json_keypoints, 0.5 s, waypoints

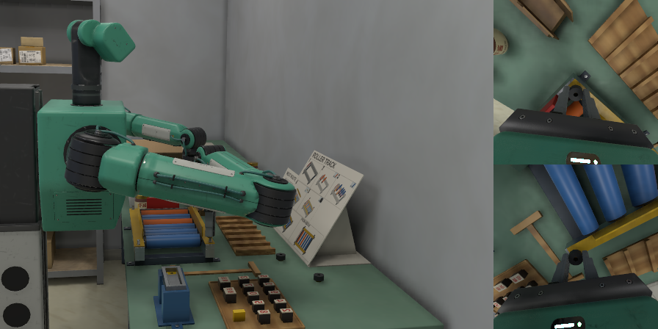R 383 21 95, 0 0 -100, 34 94 0, 25. L 384 393 95, 1 0 -100, 55 -84 0, 25. Base. Camera 106 -1600 600, 22 96 -19, 97 -22 3
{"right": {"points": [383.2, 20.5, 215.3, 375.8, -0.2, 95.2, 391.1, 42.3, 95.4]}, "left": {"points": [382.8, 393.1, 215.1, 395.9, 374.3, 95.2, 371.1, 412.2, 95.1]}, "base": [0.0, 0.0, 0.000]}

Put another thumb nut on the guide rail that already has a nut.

{"right": {"points": [384.3, 20.4, 204.1, 381.1, 11.5, 84.0, 387.9, 30.3, 84.1]}, "left": {"points": [383.7, 392.8, 202.8, 390.1, 384.2, 82.8, 378.6, 401.6, 82.8]}, "base": [-0.1, 0.0, 0.000]}
